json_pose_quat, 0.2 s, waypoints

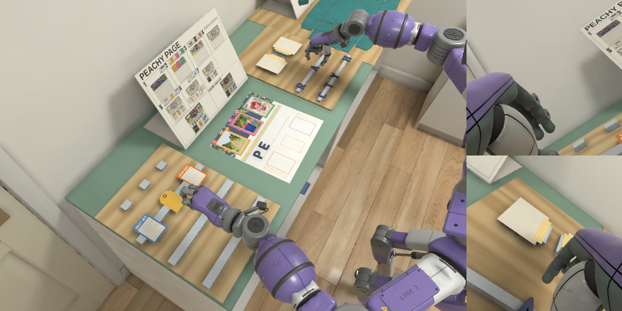R 660 -424 59, 0 0 -100, 100 0 0, 29, tips 15 17 125, 15 78 125, 7 43 74, -10 40 66. L 695 357 104, 71 1 -70, -70 -1 -71, 20, tips 15 -30 125, 24 -65 125, 6 -65 125, -10 -40 66. Base. Camera 364 666 947, 30 -48 -82, -85 -53 0
{"right": {"position": [0.660, -0.424, 0.059], "rotation": [0.001, 0.708, 0.706, 0.001], "gripper": 0.029, "thumb": [0.015, 0.017, 0.125], "index": [0.015, 0.078, 0.125], "middle": [0.007, 0.043, 0.074], "ring": [-0.010, 0.040, 0.066]}, "left": {"position": [0.695, 0.357, 0.104], "rotation": [0.273, -0.656, 0.650, -0.270], "gripper": 0.020, "thumb": [0.015, -0.030, 0.125], "index": [0.024, -0.065, 0.125], "middle": [0.006, -0.065, 0.125], "ring": [-0.010, -0.040, 0.066]}, "base": [0.000, 0.000, 0.000]}

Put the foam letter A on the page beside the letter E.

{"right": {"position": [0.657, -0.423, 0.039], "rotation": [0.001, 0.709, 0.705, 0.001], "thumb": [0.015, 0.018, 0.125], "middle": [0.007, 0.043, 0.075]}, "left": {"thumb": [0.015, -0.029, 0.125]}}
